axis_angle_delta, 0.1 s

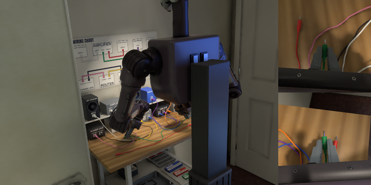R 407 -385 915, 14 -55 -82, -97 -24 0, 10. L 438 101 919, 15 54 -83, 97 -26 1, 11. Base. Camera -714 736 1565, 81 -52 -27, -56 -82 -7

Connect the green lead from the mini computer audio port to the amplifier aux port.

right position: -1.2 2.9 0.9; rotation: 0.01 0.00 1.00 8.5; gripper: 0.0
left position: 1.2 -0.7 1.5; rotation: 0.00 0.01 -1.00 8.0; gripper: 0.0
base: 0.0 0.0 0.0
